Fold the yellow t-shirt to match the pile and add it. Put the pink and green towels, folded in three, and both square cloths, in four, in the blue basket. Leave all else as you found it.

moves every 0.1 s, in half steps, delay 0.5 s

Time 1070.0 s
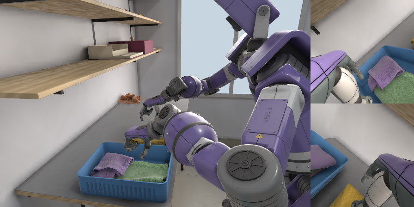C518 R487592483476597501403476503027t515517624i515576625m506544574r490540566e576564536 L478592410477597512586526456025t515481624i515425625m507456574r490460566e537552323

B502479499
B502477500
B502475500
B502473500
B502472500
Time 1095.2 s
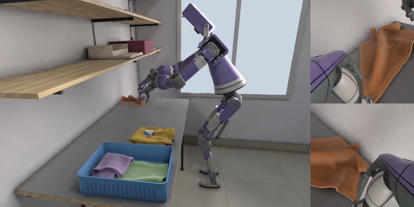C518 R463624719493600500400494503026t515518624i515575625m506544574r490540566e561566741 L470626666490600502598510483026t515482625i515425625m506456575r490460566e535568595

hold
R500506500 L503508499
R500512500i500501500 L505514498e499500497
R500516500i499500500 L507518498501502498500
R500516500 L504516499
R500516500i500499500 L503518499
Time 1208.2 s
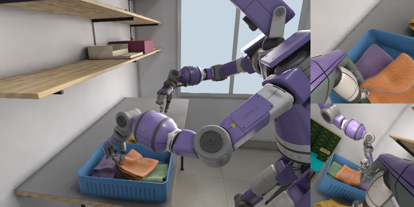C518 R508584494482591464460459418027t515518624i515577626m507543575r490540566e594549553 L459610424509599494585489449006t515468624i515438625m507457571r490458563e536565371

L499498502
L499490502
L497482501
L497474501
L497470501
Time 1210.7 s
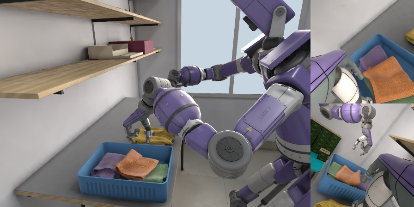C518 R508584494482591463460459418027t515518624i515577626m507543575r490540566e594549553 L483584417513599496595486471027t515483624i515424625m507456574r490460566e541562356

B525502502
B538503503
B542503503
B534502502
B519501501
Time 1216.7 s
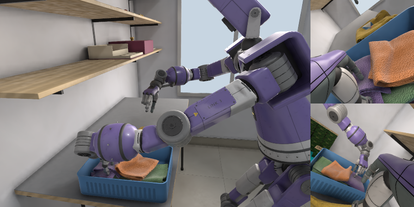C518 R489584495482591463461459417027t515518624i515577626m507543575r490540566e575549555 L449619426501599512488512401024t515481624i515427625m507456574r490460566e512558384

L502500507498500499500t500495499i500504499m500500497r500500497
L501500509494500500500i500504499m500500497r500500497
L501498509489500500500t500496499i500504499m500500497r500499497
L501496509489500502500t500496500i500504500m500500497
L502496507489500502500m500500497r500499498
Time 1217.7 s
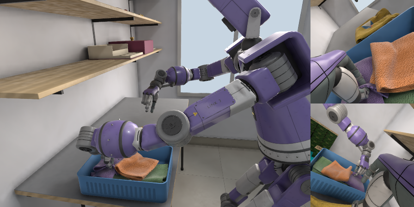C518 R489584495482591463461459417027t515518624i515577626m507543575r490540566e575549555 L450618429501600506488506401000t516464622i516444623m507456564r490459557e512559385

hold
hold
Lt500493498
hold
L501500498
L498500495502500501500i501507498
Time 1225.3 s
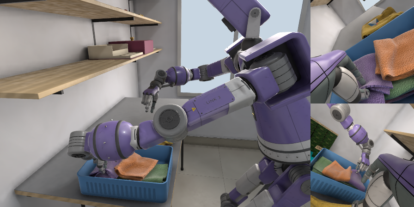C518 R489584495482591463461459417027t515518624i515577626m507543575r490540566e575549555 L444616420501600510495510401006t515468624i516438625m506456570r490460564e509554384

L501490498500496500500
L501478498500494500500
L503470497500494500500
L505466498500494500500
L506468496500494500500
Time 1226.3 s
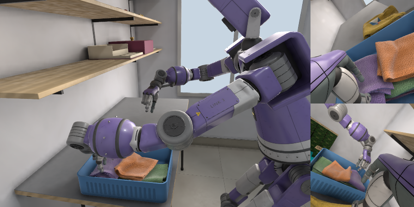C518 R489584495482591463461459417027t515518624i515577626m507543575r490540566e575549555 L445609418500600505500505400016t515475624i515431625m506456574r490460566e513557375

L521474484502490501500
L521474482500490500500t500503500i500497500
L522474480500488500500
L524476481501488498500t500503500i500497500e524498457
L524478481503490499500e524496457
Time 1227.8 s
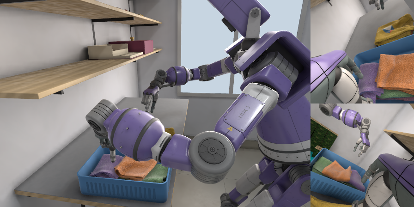C518 R489584495482591463461459417027t515518624i515577626m507543575r490540566e575549555 L459590406498600506529507405031t515485624i515421625m506456574r490460566e529559347

R506498506503506499500t501496500i500503500 L504496499500496500500i500497500
R512496515503512497500t500498500i500502500 L508492496502490501500i500498500
R515494518504516495500t500495500i500505500 L510490495502488501500t500505500i500496500
R514496515506516496500t500498500i500502500 L508490494501488503500t500502500i500498500
R514496515506516496500t500493500i500507500 L508490494501488503500t500506500i500494500
R514496515504514495500t500498500i500502500 L508490494502488501500t500502500i500498500
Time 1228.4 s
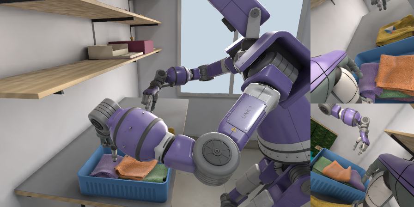C518 R489584495482591464461459418029t515516624i515577626m507543575r490540566e575549556 L460589406498600507532507405033t515487624i515420625m506456574r490460566e529558346

R513494517504514495500t500493500i500507500 L510488495502488501500t500507500i500494500
R513494517506516496500t500498500i500502500 L510490495502488501500t500502500i500498500
R515496516506516496500t500493500i500507500 L509490493502488501500t500506500i500493500
R515496516503514497500t500497500i500502500 L510490495502488501500t500502500i500498500
R513496517503514497500t500492500i500507500 L510490495502488501500t500507500i500493500
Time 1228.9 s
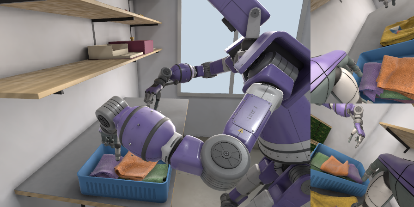C518 R493583500481594470448465422038t515510624i515584626m507543575r490540566e582544559 L462587404496600508542509409042t515492624i515414625m506456574r490460566e533558342

R513496517506516496500t500497500i500503500 L510490495502488501500t500502500i500498500
R514496515506516496500t500492500i500507500 L508490494502488501500t500507500i500493500
R514494515503514497500t500497500i500503500 L508490494502488501500t500502500i500498500
R513494517504514495500t500492500i500507499 L508490494502488501500t500507500i500494500
R513494517506516496500t500497500i500503500 L510490495501488503500t500503500i500498500
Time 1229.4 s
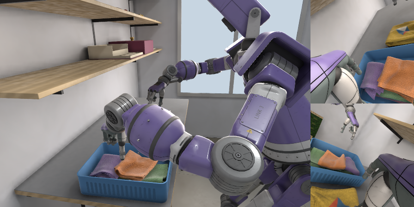C518 R497581505481595477436470429048t515504624i515590626m507543575r490540566e588539562 L465584403494599509551511415051t515498624i515408625m506456574r490460566e537556337

R514496515506516496500t500493498i500507498 L510492495501490503500t500507499i500493499
R512496513504514495500t500495499i500505499 L508490494502490501500
R507498509503508497500
Rt501498500 L502498501
Rt500499500 L500500500500500500500
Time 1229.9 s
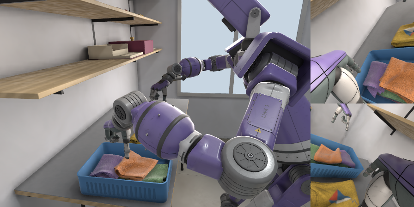C518 R500580510482597484425476438063t515494625i515599625m507543575r490540566e594535564 L467581402492599510561513422063t515507624i515400625m506456574r490460566e541555333

L500500500
hold
B497500500
B488500500
R502498501 B474500500
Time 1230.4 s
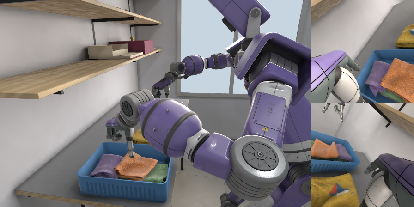C518 R502579512483598488420479444071t515488623i515605624m507543575r490540566e596533564 L468579401491599510565514425070t515512623i515396624m506456574r490460566e543553332

B459500500
B447500500
B442500500
B442500500
B447500500
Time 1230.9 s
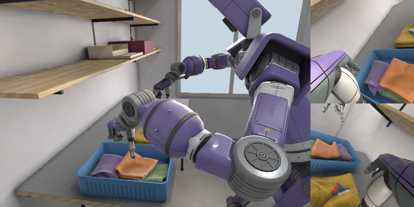C518 R506580511484598488420480443071t515488623i515605624m507543575r490540566e600533563 L472580400491599510565513425070t515512623i515396624m506456574r490460566e547553331

B455500500
B469500500
B483500500
hold
hold
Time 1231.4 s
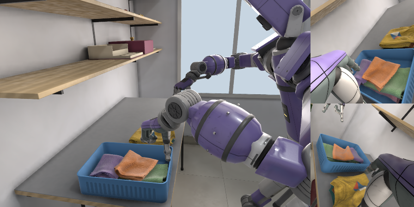C518 R536579505483598488420479443071t515488623i515605624m507543575r490540566e629533557 L502579394491599510565514425070t515512623i515396624m506456574r490460566e576553324

hold
hold
hold
hold
hold
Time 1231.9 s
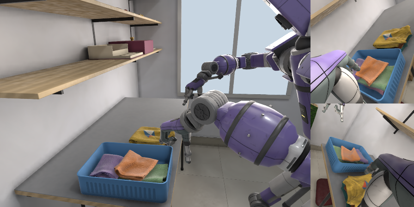C518 R544579503483598488420479443071t515488623i515605624m507543575r490540566e638533555 L511579392491599510565514425070t515512623i515396624m506456574r490460566e585553322

hold
hold
hold
hold
hold
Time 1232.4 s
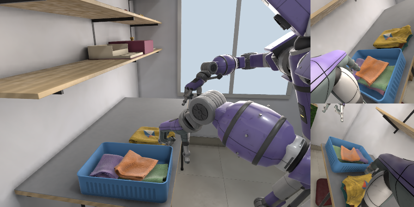C518 R544579503483598488420479443071t515488623i515605624m507543575r490540566e638533555 L511579392491599510565514425070t515512623i515396624m506456574r490460566e585553323

hold
hold
hold
hold
hold
hold
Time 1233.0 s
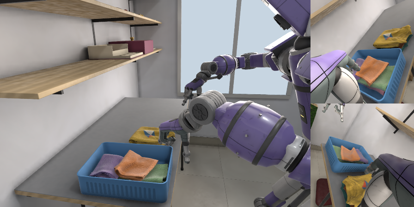C518 R544579503483598488420479443071t515488623i515605624m507543575r490540566e638533555 L511579392491599510565514425070t515512623i515396624m506456574r490460566e585553323

hold
hold
hold
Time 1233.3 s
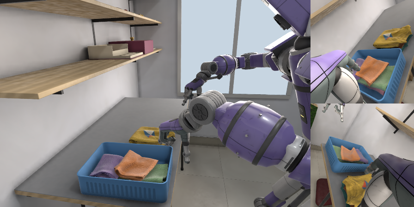C518 R544579503483598488420479443071t515488623i515605624m507543575r490540566e638533555 L511579392491599510565514425070t515512623i515396624m506456574r490460566e585553323

hold
hold
hold
hold
hold
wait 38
done
